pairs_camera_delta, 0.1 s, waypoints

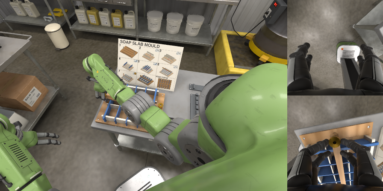R -226 1 828, 0 57 82, 35 -77 53, 27, tips 18 -22 147, 18 21 147, -18 21 146, -18 -21 146. L -468 241 617, 0 57 82, 84 -45 31, 126, tips 18 74 147, 18 -74 147, -18 -74 147, -18 74 147. Base. Head -33 55. Camera 773, 0 -57 -82

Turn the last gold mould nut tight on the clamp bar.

R: position x=-4 y=+4 z=-3 rotation rx=-0.1 ry=+11.6 rz=+16.6 grip=-15 thumb thumb_x=+0 thumb_y=+5 thumb_z=-2 index index_x=+0 index_y=-8 index_z=-3 middle middle_x=+0 middle_y=-7 middle_z=-3 ring ring_x=+0 ring_y=+7 ring_z=-3 | L: rotation rx=+0.0 ry=+0.0 rz=+0.0 | base forward=+0 left=+0 turn_left=+0.0 | head pan=+0.3 tilt=+0.1
